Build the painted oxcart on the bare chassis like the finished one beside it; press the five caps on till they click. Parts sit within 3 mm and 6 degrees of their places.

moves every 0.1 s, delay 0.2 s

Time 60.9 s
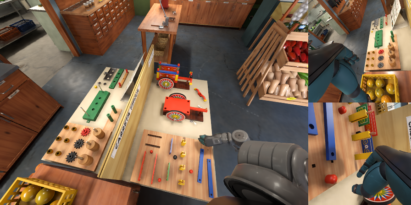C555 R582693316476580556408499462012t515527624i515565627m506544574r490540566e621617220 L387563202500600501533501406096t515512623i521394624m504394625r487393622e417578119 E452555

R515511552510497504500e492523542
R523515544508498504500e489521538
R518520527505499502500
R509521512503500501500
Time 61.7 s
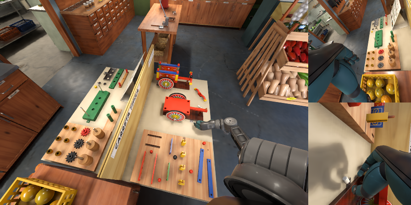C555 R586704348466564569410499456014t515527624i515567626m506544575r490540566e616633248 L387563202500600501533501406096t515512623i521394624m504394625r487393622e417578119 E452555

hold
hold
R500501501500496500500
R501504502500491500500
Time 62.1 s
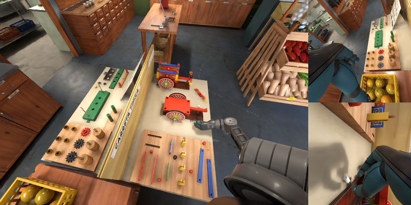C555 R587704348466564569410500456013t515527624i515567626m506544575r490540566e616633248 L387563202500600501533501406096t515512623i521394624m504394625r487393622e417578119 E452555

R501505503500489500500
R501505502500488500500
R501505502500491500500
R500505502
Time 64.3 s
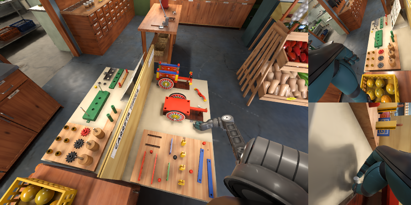C555 R586711349454564561420500440007t515531624i515562626m506544574r490540566e606640259 L387563202500600501533501406096t515512623i521394624m504394625r487393622e417578119 E452555

Rt500504500i500499500
Rt501505499i501494498m500500499
Rt501510497i502488496m500500497r500500497
Rt502514495i503483494
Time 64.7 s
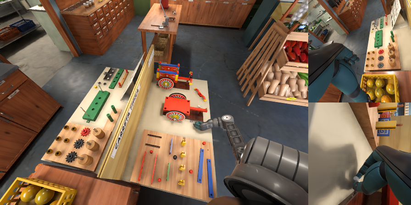C555 R586711349454564561420500440002t515534625i516560626m506544574r490540566e606640259 L387563202500600501533501406096t515512623i521394624m504394625r487393622e417578119 E452555

Rm500500497r500500497
Rt502516495i502483494m500500497r500500497
Rt502516494m500500497r500500497
Ri502483493m500500497
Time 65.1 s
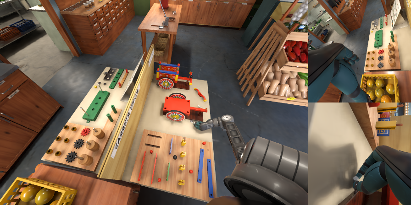C555 R586710349454564561420500440001t515535624i517558626m506544571r490540563e606640259 L387563202500600501533501406096t515512623i521394624m504394625r487393622e417578119 E452555

Ri503483493m500500497r500500497
R500492499498500498500m500500497
R501478496494499495500m500500497r500501497
R503470486488498491500t503517494m500500497
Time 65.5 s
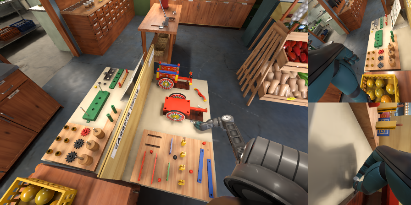C555 R586710349455565561420500440001t515535624i517557626m506544567r490541559e606640259 L387563202500600501533501406096t515512623i521394624m504394625r487393622e417578119 E452555

R504470474481497486500
R504473467477496483500m500501498r499501499
R504476468476496481500
R503479470476496480500
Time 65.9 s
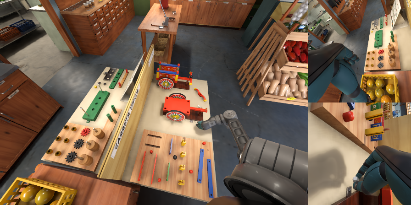C555 R588699340466583544422501438001t515535624i517557626m506544564r490541557e615634252 L387563202500600501533501406096t515512623i521394624m504394625r487393622e417578119 E452555

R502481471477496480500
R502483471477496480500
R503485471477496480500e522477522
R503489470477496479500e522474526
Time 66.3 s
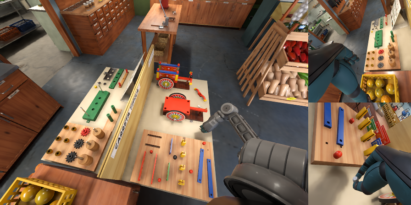C555 R590691328488598515425501433001t515535624i517557626m506545563r489542556e622628254 L387563202500600501533501406096t515512623i521394624m504394625r487393622e417578119 E452555

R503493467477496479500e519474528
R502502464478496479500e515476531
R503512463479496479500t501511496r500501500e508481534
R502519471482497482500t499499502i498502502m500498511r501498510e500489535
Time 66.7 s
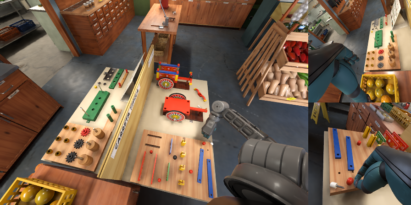C555 R592687313520596482430501429000t516541622i518551623m506545563r489542556e631618264 L387563202500600501533501406096t515512623i521394624m504394625r487393622e417578119 E452555

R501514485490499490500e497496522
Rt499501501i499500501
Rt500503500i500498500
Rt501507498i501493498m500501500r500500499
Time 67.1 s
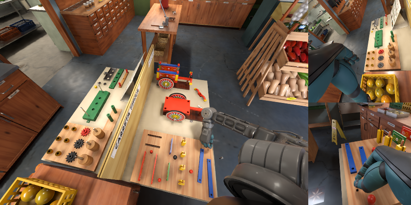C555 R594692300544581461433501425000t515540624i516553625m506543571r490540564e633612277 L387563202500600501533501406096t515512623i521394624m504394625r487393622e417578119 E452555

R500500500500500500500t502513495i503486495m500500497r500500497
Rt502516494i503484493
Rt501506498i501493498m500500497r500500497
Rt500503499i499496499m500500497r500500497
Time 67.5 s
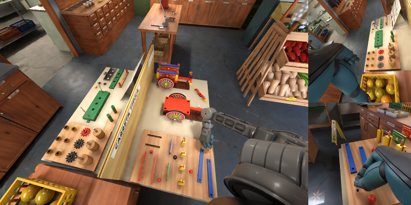C555 R594692300544581461433501426000t515542624i518551625m506544572r490540564e632612277 L387563202500600501533501406096t515512623i521394624m504394625r487393622e417578119 E452555

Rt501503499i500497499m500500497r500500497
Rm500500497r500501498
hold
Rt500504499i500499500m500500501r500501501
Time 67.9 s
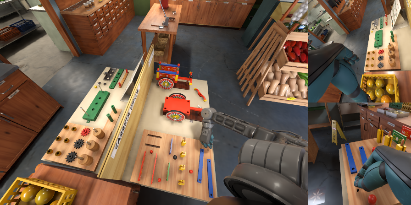C555 R594692300544581461433501426000t514540624i517551626m506543569r490540561e632612277 L387563202500600501533501406096t515512623i521394624m504394625r487393622e417578119 E452555

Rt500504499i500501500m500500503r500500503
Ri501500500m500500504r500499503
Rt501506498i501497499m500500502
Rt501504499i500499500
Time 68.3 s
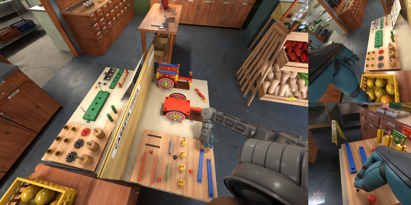C555 R594692300544581461433501426000t514539625i517551625m506543569r490541561e632613277 L387563202500600501533501406096t515512623i521394624m504394625r487393622e417578119 E452555

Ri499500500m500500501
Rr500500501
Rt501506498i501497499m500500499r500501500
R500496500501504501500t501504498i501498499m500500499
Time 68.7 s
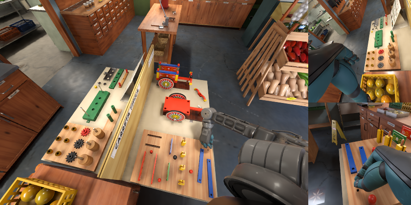C555 R594692300544581461433501426000t514540624i517552626m506543571r490540563e632613277 L387563202500600501533501406096t515512623i521394624m504394625r487393622e417578119 E452555

R501490500504512504500t500496499i499505500m500500501r500500501
R503487500507519506500t500487500i498513500m500500503r500499503
R505488501509523507500t500485500i498515500m500500503
R505490502510525507500m500500502
